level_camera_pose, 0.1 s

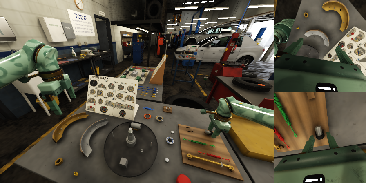R 458 499 355, 2 100 -1, 25 1 97, 43. L -325 260 335, 0 100 1, -11 -1 99, 110. Base. Head 14 31. Camera 1394, 0 51 86, 100 0 0
R614625339502600499525501597043 L419565334500600501489499599110 B500500500 E500500

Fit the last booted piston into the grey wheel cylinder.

R615625339502600500525500597018
